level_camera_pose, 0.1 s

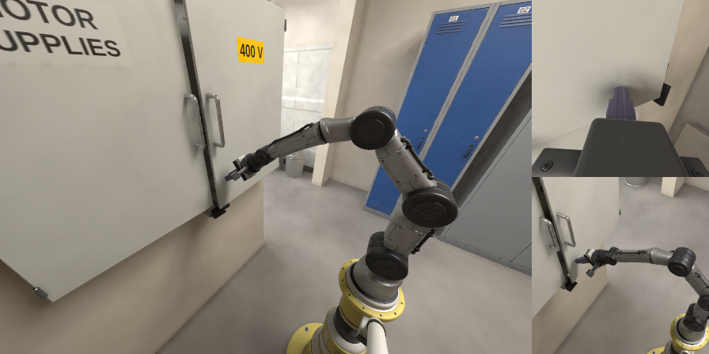R -153 369 621, -65 62 45, 51 79 -35, 0. Camera 1431, 0 51 86, 100 0 0
R462592405435562545551579465000

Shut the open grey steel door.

R457592409435561545550579466000
